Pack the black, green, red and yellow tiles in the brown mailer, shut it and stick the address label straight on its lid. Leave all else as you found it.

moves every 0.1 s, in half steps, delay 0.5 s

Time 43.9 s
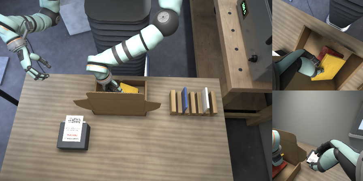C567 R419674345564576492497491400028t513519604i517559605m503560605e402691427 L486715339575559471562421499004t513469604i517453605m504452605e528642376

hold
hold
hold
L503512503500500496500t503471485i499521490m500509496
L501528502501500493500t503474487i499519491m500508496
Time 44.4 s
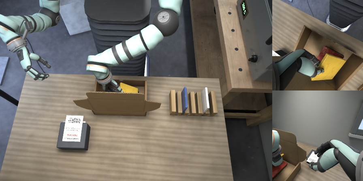C567 R418674345564576492497491400028t513519604i517559605m503560605e402691427 L486715340575560471562421499004t513469604i517453605m504452605e529642376

L490536502501500488500t502476489i499518492m499507497
L482538504501500487500t502477490i500517493
L479534503500500489500t501478490i499516493m500506497
L480530505499500494500t502479491
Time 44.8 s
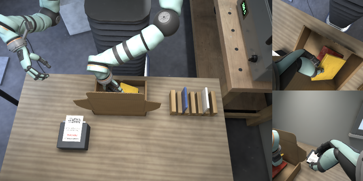C567 R419674345564576492497491400028t513519604i517559605m503560605e402691427 L486715339575560471562422499004t513469604i517453605m504452605e529642376

L485524505499502503500m501506497
L490518502499502512500t505480492
L495512502499500522500t505481492i503515494
L499508503500500530500
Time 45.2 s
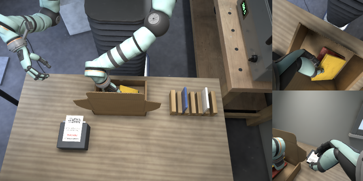C567 R419674345564576492497491400028t513519604i517559605m503560605e402691427 L484723339580554472556417498004t513469604i517453606m503452605e519648380

L499506503501500537500t505482493m500509496
L499504503501500537500
L501504502503500536500t506483494m500510495
L501504502503500536500
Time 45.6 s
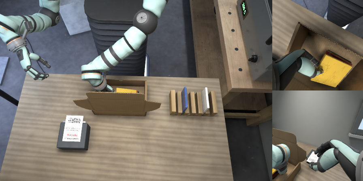C567 R418674345564576492497491400028t513519604i517559605m503560605e402691427 L481729340579554472556417498005t510469604i513452605m503450605e512652385

L503502503501500537500e566506495
L507498501501500537500t508479492m501507496
L507498501502500530500t502492497i501504499m500499501
L507500501503500521500i501503499
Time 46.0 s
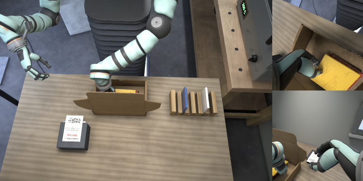C567 R419674345564576492497491400028t513519604i517559605m503560605e402691427 L479732340564571472574433498007t509468603i515450606m503448607e526652380

L504500500t502504502i502496502m500498503
Lt502501502m500502502
Lm500503501
L504502500500500500500t502501500i500502499m500501499
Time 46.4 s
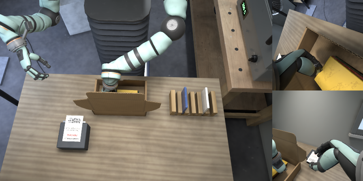C567 R418674345564576492497491400028t513519604i517559605m503560605e402691427 L478732340544586473589454498000t511463602i516459603m503457602e539653379

R504496500 L504502500t502496499i499505499m500501499
R513494499500502504500 L496496502t502501499i500500499m500497499
R523490497498502510500 L486484502t502510501i500491501m500490501
R532486494497502512500 L488454503t501516501i500487500m500487500
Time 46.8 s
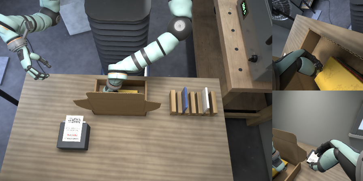C567 R419674345564576492497491400028t513519604i517559605m503560605e402691427 L478732340536590474593462497000t511464603i518456605m503454605e543654380

R542482492497504517500e506494484 L502424504500500504500t501515501i500485501m500487501
R549480491496504521500e496490482 L522406505501500513500i500490500m500492500
R552482490495502522500e501490478 L541404508504498518500i500495500
R553482487495502522500e516490471 L550420508507490521500t500502500
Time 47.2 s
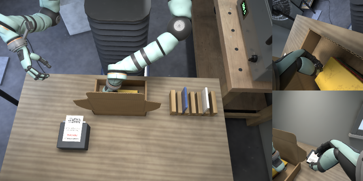C567 R419674345563577491497491400028t513519604i517559605m503560605e403691426 L478732340536590474593462497000t511464604i518457605m503455605e543654380

R552480488495504522500 L552444508514480522500
R552480488496504520500 L548466505520476520500
R550482489496504520500e510484465 L543480503521474517500
R548482490495504522500e497478464 L540486502523474516500
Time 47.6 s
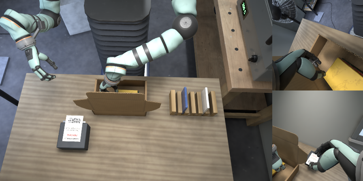C567 R427672343553584488496489401028t513519604i517559605m503560605e403689423 L478718340532591474594466497025t513479605i518442606m503441606e549647377

R548482490495504522500e508478464 L538488503523474516500
R550482489496502521500e523478463 L540486502520474515500
R551482491496502521500e518474461 L541488504520474515500
R551482491494504520500e510468458 L541488504521474517500
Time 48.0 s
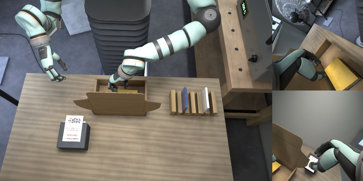C567 R438668339538591483495484401028t513519604i517559605m503560605e408687417 L488705342519597485598482507028t513481605i518440606m503440605e566642379

R550484489494504520500e516468458 L541488504521474517500
R550486484496502520500e515462456 L539488504520474515500
R551492477497502517500e514460459 L538486503520474515500
R545500473498502510500e518468468 L538486503521474517500
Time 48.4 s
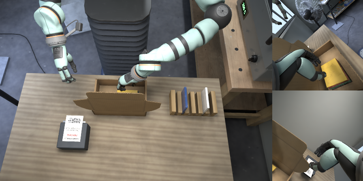C567 R448665336521595479496480402028t513519604i517559605m503560605e410682409 L496703343508600504597491524028t513481605i518440606m503440605e575641383

R540506471498500505500e517474475 L541488504523474516500
R534510469e504470474 L540488506520474515500
R529512472e495466474 L537488505520476515500
R519508478e496476482 L530492504516480512500
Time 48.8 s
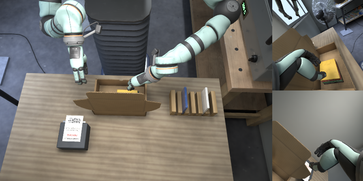C567 R459662333505597475497475403028t513519604i517559605m503560605e413675400 L505701344493598519591498542028t513481605i518440606m503440605e584642389

R511504486e502486490 L521492504510486509500
Re502494495 L509494505506492504500
hold
R497498503
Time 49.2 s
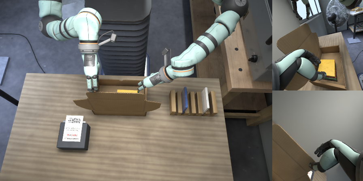C567 R469664326499597474497474403028t513519604i517559605m503560605e417669393 L513698344476592531580501560028t513481605i518440606m503440605e592642395

hold
hold
hold
L496498502
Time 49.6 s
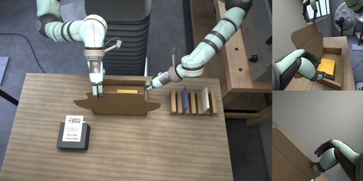C567 R472666322499597474497474404028t513519604i517559605m503560605e417665391 L518697345466587536573500568028t513481605i518440606m503440605e595642399

L495498502
hold
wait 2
R498512501t500504500i500495500m500495500
R496528502
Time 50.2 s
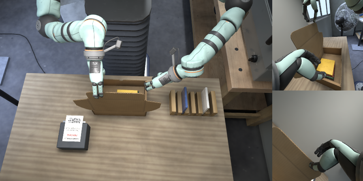C567 R472666322499596474497474404028t513519604i517559605m503560605e417665391 L518697345466587536573500569028t513481605i518440606m503440605e595642399

R496532502500502500500m500495500
R497528503t500503501i500495500m500495500
R497516503t500503500i500495500m500495500
Rt500503500i500495500m500495500
